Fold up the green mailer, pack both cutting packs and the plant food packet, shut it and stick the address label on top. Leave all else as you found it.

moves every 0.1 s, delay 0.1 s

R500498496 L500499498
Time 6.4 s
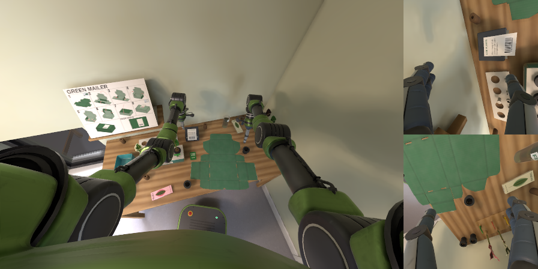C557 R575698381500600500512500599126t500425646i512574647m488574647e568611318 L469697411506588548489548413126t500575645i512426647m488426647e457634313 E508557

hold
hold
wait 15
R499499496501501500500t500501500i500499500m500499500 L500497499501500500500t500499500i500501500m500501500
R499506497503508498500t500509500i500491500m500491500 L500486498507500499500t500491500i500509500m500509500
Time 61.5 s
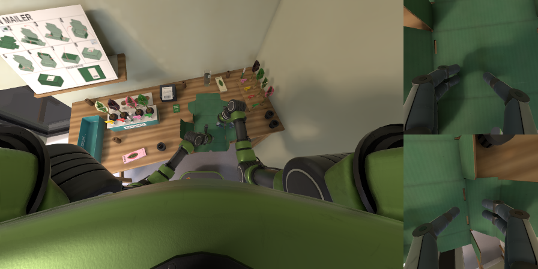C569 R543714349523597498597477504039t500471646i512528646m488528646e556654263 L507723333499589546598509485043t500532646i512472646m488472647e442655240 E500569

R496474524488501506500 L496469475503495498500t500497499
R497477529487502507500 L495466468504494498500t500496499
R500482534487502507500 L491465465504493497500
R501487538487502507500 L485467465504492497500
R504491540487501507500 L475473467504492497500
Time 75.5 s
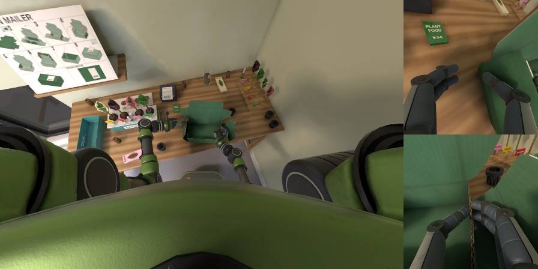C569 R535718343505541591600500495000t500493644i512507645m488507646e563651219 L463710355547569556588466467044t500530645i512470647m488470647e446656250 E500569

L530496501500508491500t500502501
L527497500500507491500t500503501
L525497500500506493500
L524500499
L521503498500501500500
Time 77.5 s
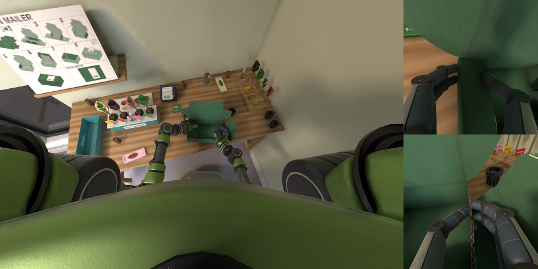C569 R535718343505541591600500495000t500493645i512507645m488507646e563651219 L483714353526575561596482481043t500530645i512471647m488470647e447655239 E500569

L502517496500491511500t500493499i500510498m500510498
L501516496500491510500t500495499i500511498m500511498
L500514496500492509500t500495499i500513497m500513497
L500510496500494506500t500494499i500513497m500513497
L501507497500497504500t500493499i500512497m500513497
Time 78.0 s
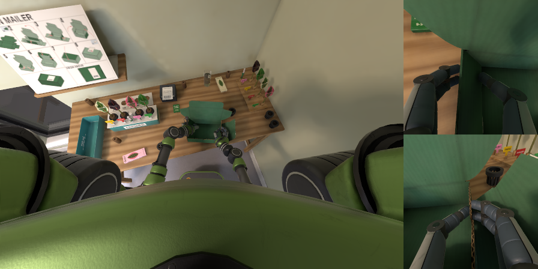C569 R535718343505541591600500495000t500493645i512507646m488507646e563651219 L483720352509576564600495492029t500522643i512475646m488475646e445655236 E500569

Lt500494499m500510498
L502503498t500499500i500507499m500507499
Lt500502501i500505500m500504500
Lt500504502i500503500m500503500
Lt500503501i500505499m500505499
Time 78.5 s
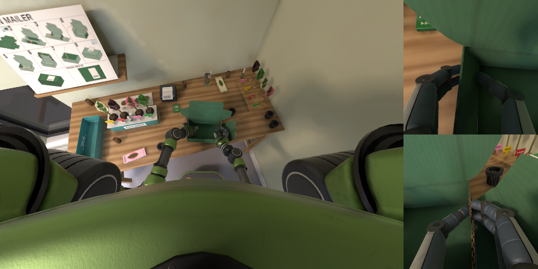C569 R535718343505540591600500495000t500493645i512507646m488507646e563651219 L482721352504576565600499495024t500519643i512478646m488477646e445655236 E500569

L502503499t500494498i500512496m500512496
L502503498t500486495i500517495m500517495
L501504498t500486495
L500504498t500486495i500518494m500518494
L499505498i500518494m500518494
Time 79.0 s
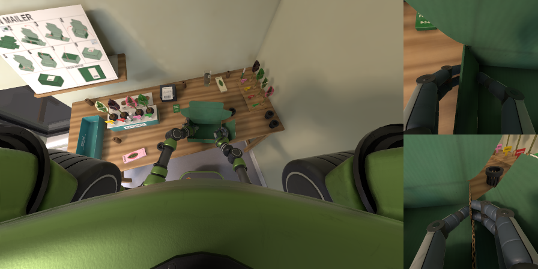C569 R535718343505541591600500495000t500493645i512507646m488507646e563651219 L482721352504576565600499495022t500518643i512479646m488479646e445655236 E500569

L499505498499501499500t500487495i500518494m500518494
L498504498499501498500t500486494
L498504498t500485494i500517494m500517494
L498503498499501497500t500484493
L497503498499502497500
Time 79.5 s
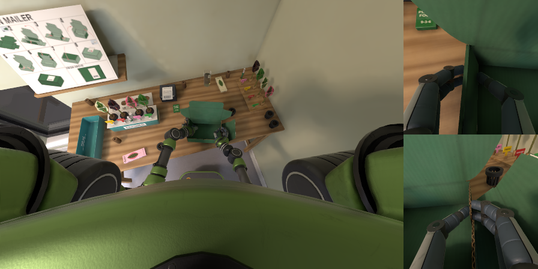C569 R535718343505540591600500495000t500493645i512507646m488507646e563651219 L481722352505576565600498494018t500518643i512483645m488483645e445655236 E500569

L497503498499502497500t500483493
Ri500482491m500479488 L497503498499502497500t500481493i500516495m500516495
hold
hold
L499502498t500481491i500513495m500513495
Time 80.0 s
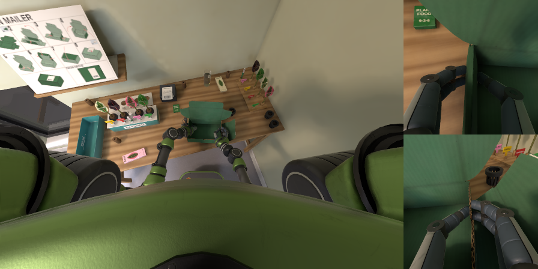C569 R535718343505540591600500495000t500493645i512507645m488507645e563651219 L480722352509576564600495492014t500517644i512486644m488486644e445655236 E500569

hold
hold
Lt500479490i500514495m500514495
L500502498499500501500
L501503498499498503500
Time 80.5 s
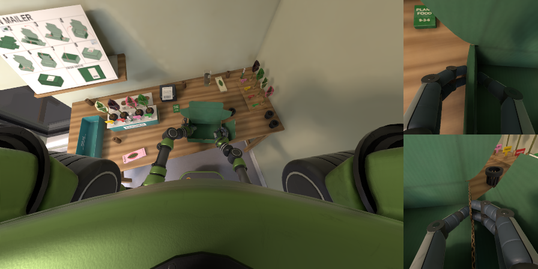C569 R535718343505540591600500495000t500493645i512507645m488507645e563651219 L480722352509576564600495492013t500517644i512487644m488487644e445655236 E500569

L502504499500496505500
L502504499500494506500
L502504499500495505500
hold
L501504499
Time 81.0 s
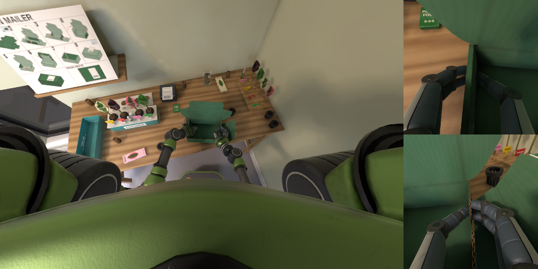C569 R535718343504540591600500495000t500493645i512507645m488507645e563651219 L480722352501576565600502497011t500515643i512487644m488487644e444655236 E500569

Lt500482492i500515494
hold
hold
L501505499499497503500
L502506499499495505500
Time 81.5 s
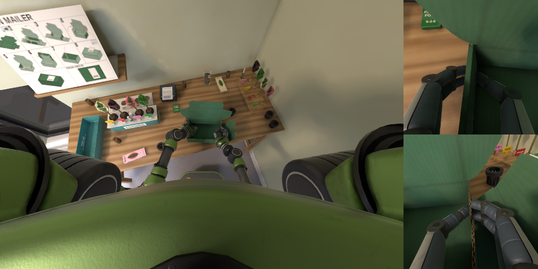C569 R535718343504540591600500495000t500493645i512507645m488507645e563651219 L480722352499576565600503498011t500515643i512487644m488487644e444655236 E500569

L502506499500494507500
L502506500500495506500
hold
Lt500485493m500515494
hold
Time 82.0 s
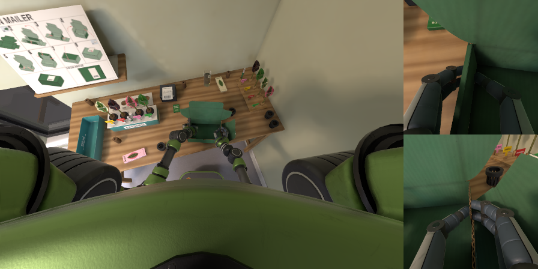C569 R535718344504540591600500495000t500493645i512507645m488507645e563651219 L480723352489575565599511504009t500512642i512487644m488486644e443655237 E500569

hold
L500502498503506493500t500487495
L499499498508511488500t500490496i500513495m500513495
L499498498513509489500t500492497i500512496m500512496
L501499498516503495500t500492497i500511496m500510497
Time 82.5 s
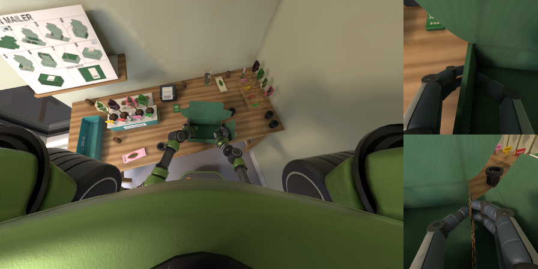C569 R535718343504540591600500495000t500493645i512507645m488507645e563651219 L480723352496574567600506500009t500513643i512487645m488487644e444655235 E500569

L502501498517499499500t500492497i500510496m500509497
L502503498515498500500t500492497i500510496
L501506498511499500500t500493497m500509497
L500511498509500500500t500494498i500510496
L500514498508501500500t500493497i500508497m500508498
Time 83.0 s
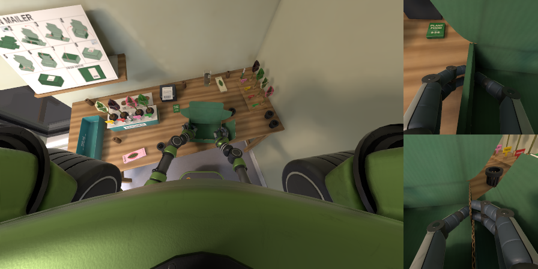C569 R535718343504540592600500495000t500493645i512507645m488507645e563651219 L480722352499561580600502499009t500513643i512486645m488486645e443654232 E500569

L500517496t500493498i500509497m500509498
Lt500495498
hold
hold
hold
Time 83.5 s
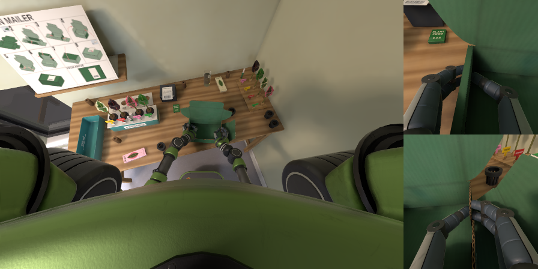C569 R535718344505540591600500495000t500493645i512507645m488507645e563651220 L481722353497554584600505500005t500507641i512485646m488485646e442654233 E500569

R500503503 L498513496499504495500
L498509495497506495500
R500502503 L498505496494506495500
R500501504 L497502496492505495500
R500501506 L498501497494504494500
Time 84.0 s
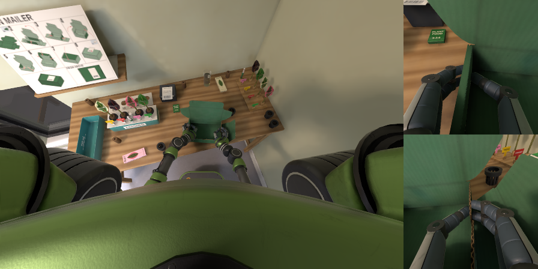C569 R534718343505540591600500495000t500493645i512507645m488507645e563651219 L480722353498556583600506499005t500507641i512485646m488485646e442654232 E500569

R500501509501498500500 L499500500498504497500t500496499i500512496m500512496
R501501513501496500500 L500501502500501498500
R501501517500495500500 L500501505501499499500t500495498i500511496
R501502520500495500500 L500502506501498499500
R501502520500495500500 L500502507501498499500
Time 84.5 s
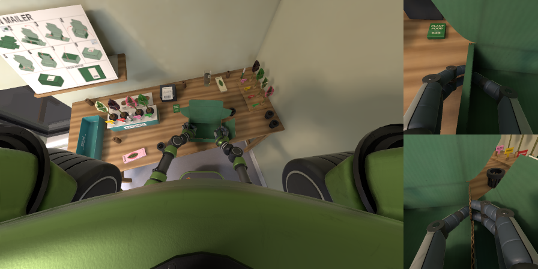C569 R535718346502540592600500498000t500493645i512507646m488507645e561651221 L480722353498561579600502500005t500508642i512486646m488486646e443654232 E500569

R501502517500496500500 L501502506501499499500
R501502514500497499500 L501502504501500499500
L501502503
hold
R501502504500499500500
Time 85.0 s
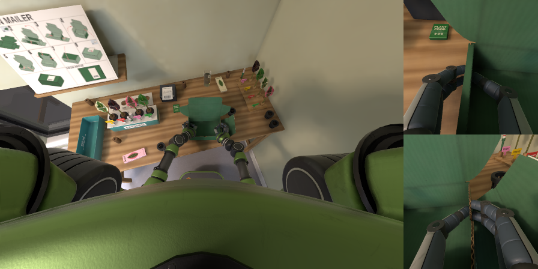C569 R535718351498540592600499503000t500493645i512507646m488507645e559653226 L480722355494561579600502505005t500507641i512486646m488486646e443654234 E500569

hold
hold
hold
R500501503t500511495i500491496m500489495
R500500503t500501500i500499500m500499500
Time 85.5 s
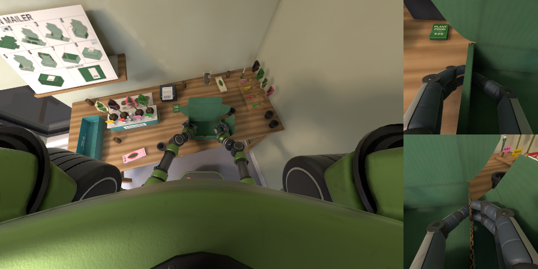C569 R535718352497540592600499504000t500493645i512507646m488507645e559653226 L480722355494561579600502505005t500507641i512486646m488486646e443655234 E500569

R500499503t500498500i500501500m500501500 Li500511497
R500497502t500497500i500503500m500503500
R500490500t500497499i500504499m500504499
R501479498499500501500t500491500i500509500m500509500 Li500510496
R504464499494496504500t500483500i500516500m500517501
